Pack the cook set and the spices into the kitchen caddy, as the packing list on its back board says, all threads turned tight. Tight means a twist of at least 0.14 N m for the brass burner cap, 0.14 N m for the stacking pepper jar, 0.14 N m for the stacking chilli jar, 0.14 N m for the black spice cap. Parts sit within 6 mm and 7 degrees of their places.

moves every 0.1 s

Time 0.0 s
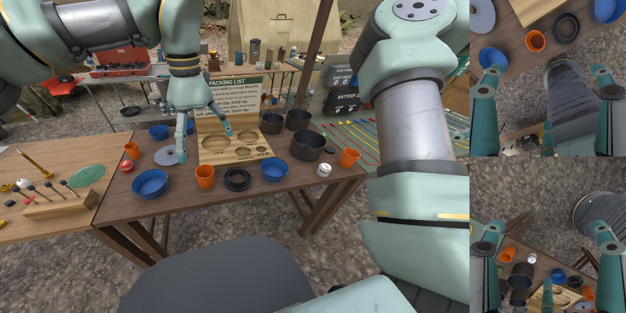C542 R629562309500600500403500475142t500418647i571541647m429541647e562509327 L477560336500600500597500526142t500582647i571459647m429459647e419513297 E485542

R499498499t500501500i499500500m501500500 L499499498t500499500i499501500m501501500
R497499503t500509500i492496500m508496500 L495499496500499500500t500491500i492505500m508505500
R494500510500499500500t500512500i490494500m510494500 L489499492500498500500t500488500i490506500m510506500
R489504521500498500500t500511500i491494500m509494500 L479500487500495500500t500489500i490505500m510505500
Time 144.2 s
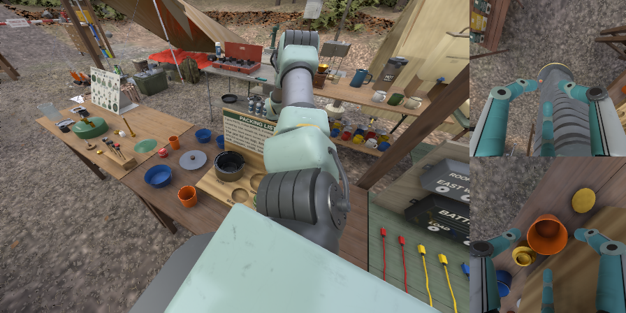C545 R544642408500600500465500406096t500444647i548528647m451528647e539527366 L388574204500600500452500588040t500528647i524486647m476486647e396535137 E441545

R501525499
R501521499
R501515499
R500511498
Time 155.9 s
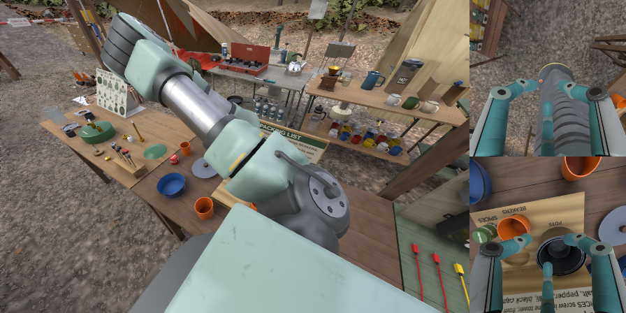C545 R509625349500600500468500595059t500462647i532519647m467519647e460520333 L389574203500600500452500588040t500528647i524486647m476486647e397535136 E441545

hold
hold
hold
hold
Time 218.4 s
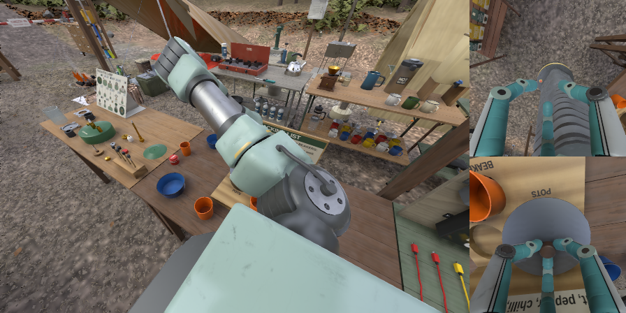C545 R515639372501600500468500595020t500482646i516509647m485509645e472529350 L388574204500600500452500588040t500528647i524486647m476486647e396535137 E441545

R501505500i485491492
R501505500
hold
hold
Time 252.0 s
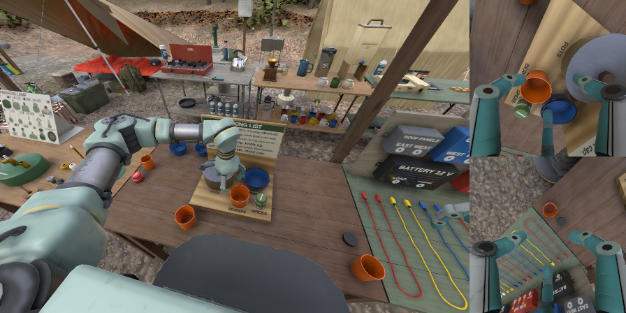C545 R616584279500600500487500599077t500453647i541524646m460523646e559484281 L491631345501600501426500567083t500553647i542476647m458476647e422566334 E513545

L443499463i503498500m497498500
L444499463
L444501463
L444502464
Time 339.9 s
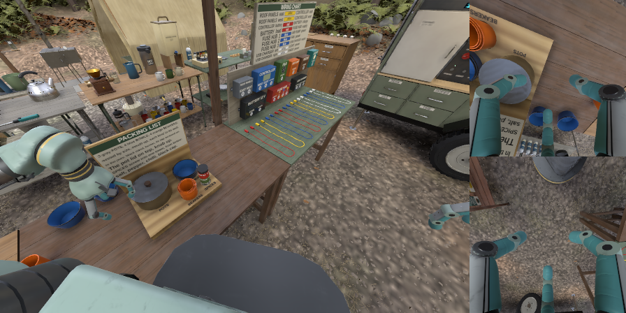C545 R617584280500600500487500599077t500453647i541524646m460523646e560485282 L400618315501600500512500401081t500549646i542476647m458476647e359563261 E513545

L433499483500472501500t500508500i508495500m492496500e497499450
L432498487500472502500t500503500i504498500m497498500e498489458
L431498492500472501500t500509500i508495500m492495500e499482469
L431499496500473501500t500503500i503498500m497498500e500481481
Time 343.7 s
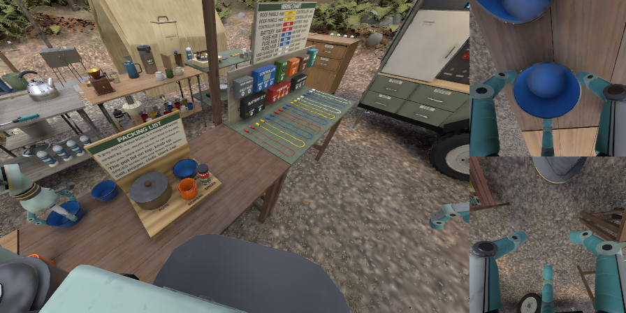C545 R617584280500600500487500599077t500453647i541524646m460523646e560484282 L325658325500600500593500463104t500559647i553470647m447469647e363561278 E513545

Lt500501501i494503501m506503501
Lt500495501i489506501m510505501
Lt500494501m511506501
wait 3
Lm510504500
hold
L502497498
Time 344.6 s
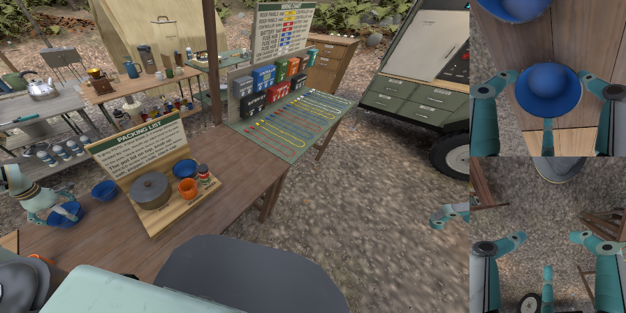C545 R617584280500600500487500599077t500453647i541524646m460523646e560484282 L325658325500600500593500463104t500561647i552471647m448471647e363561278 E513545

hold
hold
L501498499
hold
hold
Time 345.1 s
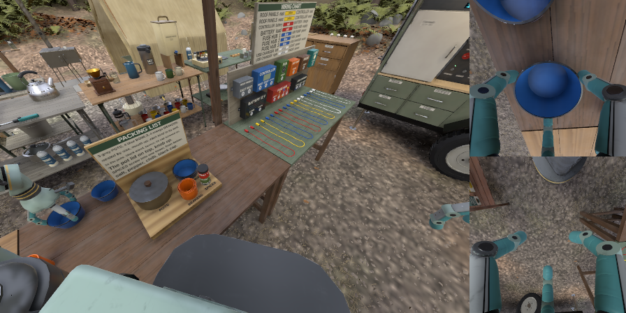C545 R617584280500600500487500599077t500453647i541524646m460523646e560484282 L325658325500600500593500463104t500561647i552471647m448471647e363561278 E513545

L501492499
L502486498
L504475499500500500500
L510466499
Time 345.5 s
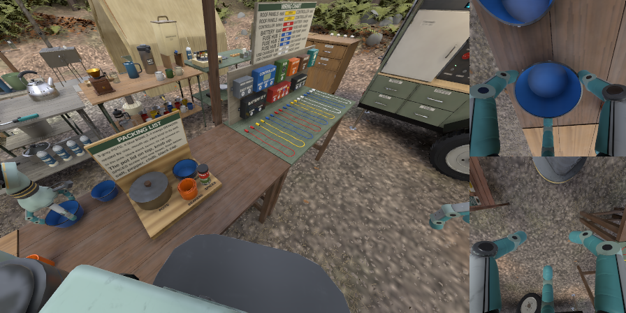C545 R617584280500600500487500599077t500453647i541524646m460523646e560484282 L325655325500600500593500463104t500561647i552471647m448471647e362560275 E513545

L520458500500500499500
L530454500
L539453501500500500500
L545455501
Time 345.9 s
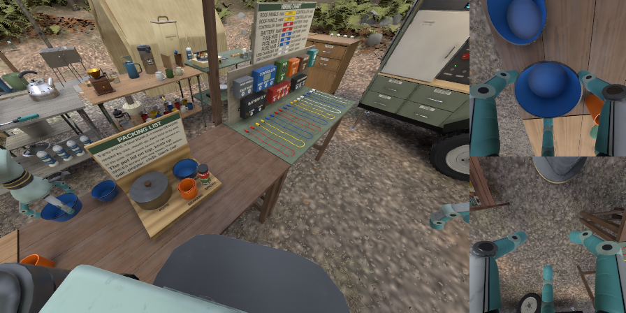C545 R617584280500600500487500599077t500453647i541524646m460523646e560484282 L332642326501600500593499463104t500561647i552471647m448471647e359559263 E513545

L549459501i489503500
L552463501
L555466502
L557469502i490504500m510505500
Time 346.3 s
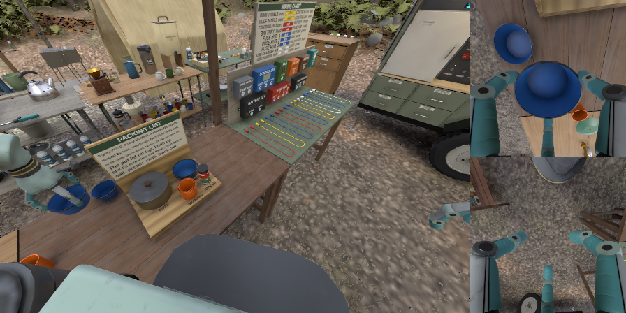C545 R617584280500600500487500599077t500453647i541524646m460523646e560485282 L349629326500600500593500463104t500561647i551471647m448471647e358557257 E513545

L558472502
L557475501
L553479501
L548483501
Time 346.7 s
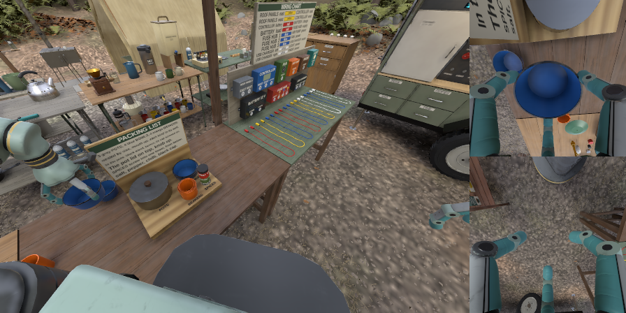C545 R617584280500600500487500599077t500453647i541524646m460523646e560485282 L368620327500600500593500463104t500561647i551471647m448471647e358556258 E513545

L538488501
L528492500
L516495499
hold
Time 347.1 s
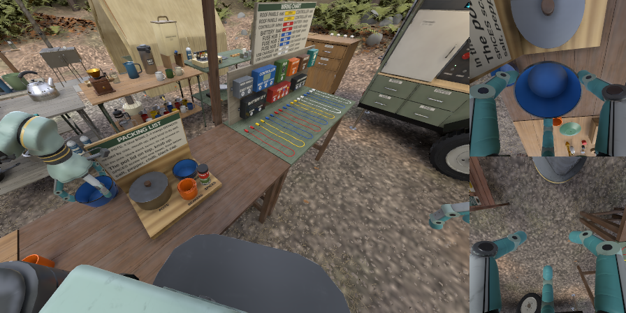C545 R617584280500600500487500599077t500453647i541524646m460523646e560484282 L381616328500600500593500463104t500561647i551471647m448471647e358556261 E513545

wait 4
L501499499
hold
L500499499
hold
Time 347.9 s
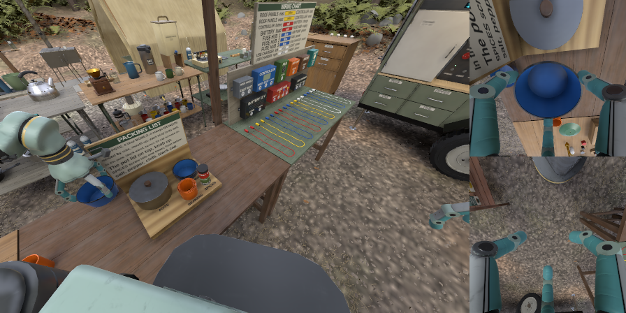C545 R617584280500600500487500599077t500453647i541524646m460523646e560484282 L381617328500600500593500463104t500561647i551471647m448471647e359556261 E513545

hold
L501498499
Li490505500m511504500
hold
L504496502
L509494506
L517491514500502500500
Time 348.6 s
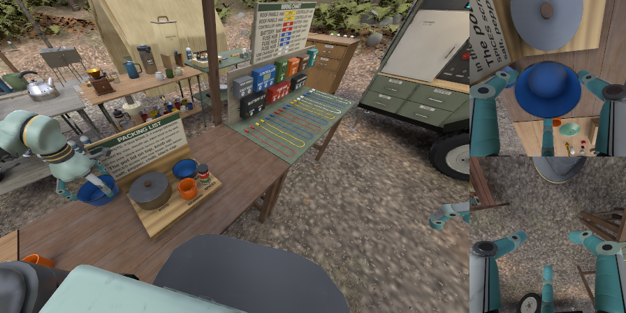C545 R617584280500600500487500599077t500453647i541524646m460523646e560484282 L383616329500600500593500463103t500561647i551471647m448471647e359556263 E513545

L525490523500503500500
L533492531500505500500
L539495537500507500500
L542498540500508500500
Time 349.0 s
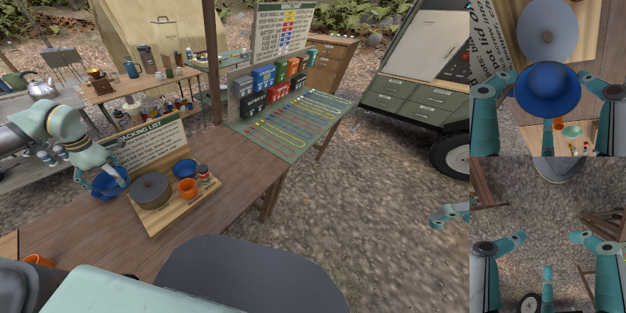C545 R617584280500600500487500599077t500453647i541524646m460523646e560485282 L390614337500600499591500459103t500561647i551471647m448471647e362555275 E513545

Re500501501 L543501542501509500500e522496555
L543504542501510500500
L543507541501510500500
L542509540501510500500
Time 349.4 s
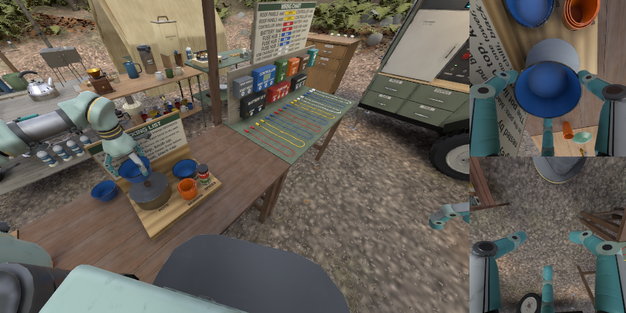C545 R617584280500600500487500599077t500453647i541524646m460523646e560484282 L407616353500600499585500448103t500561647i551471647m448471647e370554293 E513545

L542512539500510500500
L541515539500510500500
L541518539500510500500
L540521538501510500500
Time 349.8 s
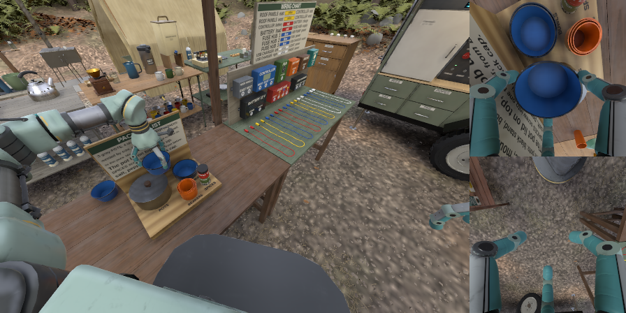C545 R617584280500600500487500599077t500453647i541524646m460523646e560484281 L420621367500600499579499438103t500561647i551471647m448471647e381556309 E513545

L539525537501509500500
L536528533501508500500
L531530528501507500500
L524528522501505500500
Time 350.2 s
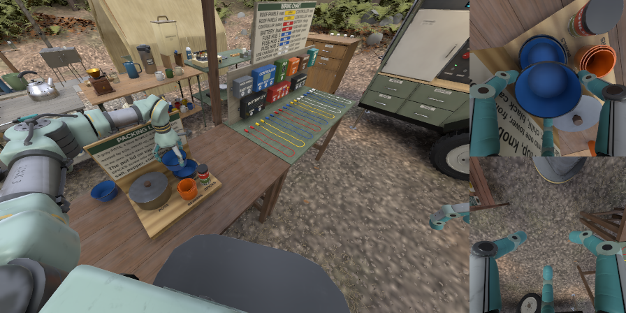C545 R616584280500600500487500599077t500453647i541524646m460523646e559484281 L433631379500600499572499431103t500561647i551471647m448471647e395561321 E513545

L516523514501503500500
L509516507501502500500
L505508502
L502502500
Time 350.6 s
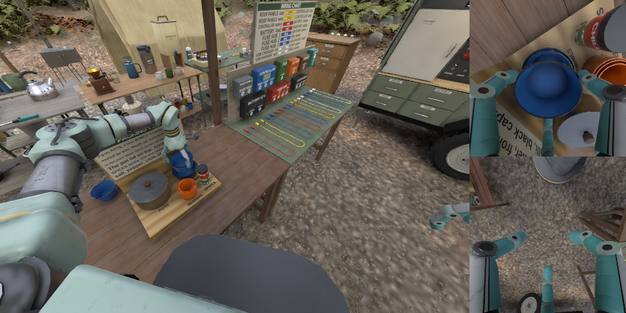C545 R616584279500600500487500599077t500453647i541524646m460523646e559484281 L437638383500600499570500429103t500561647i551471647m448471647e400564324 E513545

hold
Li489503500
hold
hold
L501503498
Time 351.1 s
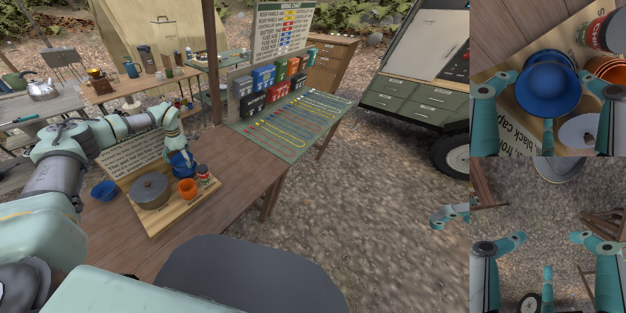C545 R616584280500600500487500599077t500453647i541524646m460523646e559484281 L437639384500600500570500428104t500561647i551471647m448471647e401565325 E513545

L502509498i490504500
L502517498
L501522498
L501523498
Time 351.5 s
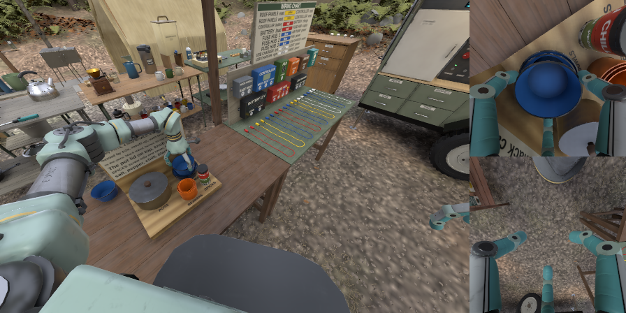C545 R616584280500600500487500599077t500453647i541524646m460523646e559484281 L437645384500600500570500428104t500561647i551471647m448471647e402568325 E513545

L500520498
L500514498
L500509498
L501504499
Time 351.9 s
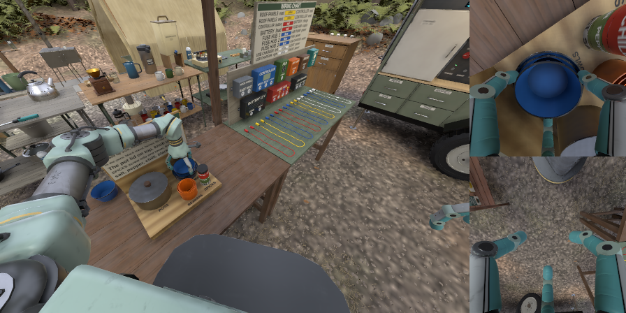C545 R616584279500600500487500599077t500453647i541524646m460523646e559484281 L437650383500600500570500428104t500561647i551471647m448471647e403571325 E513545

L501501499
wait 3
Lt500498500i495502500m505502500
Lt500501500i500500501m500500501
Lt500502500i501499500m499499500
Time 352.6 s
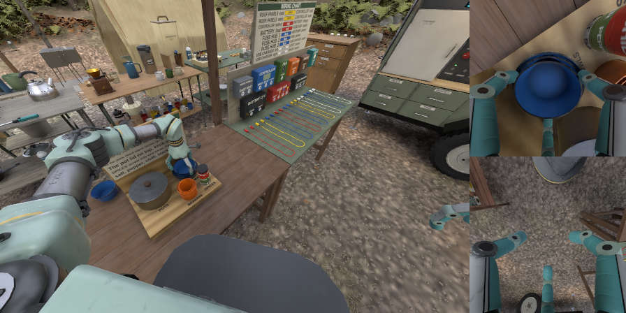C545 R616584279500600500487500599077t500453647i541524646m460523646e559484281 L437651384500600500570500428105t500561647i552470647m447470647e403571325 E513545

Lt500503500i502499500m498499500
Lt500504500i503498500m497498500
Lt500505500i505497500m495497500
Lm497498500
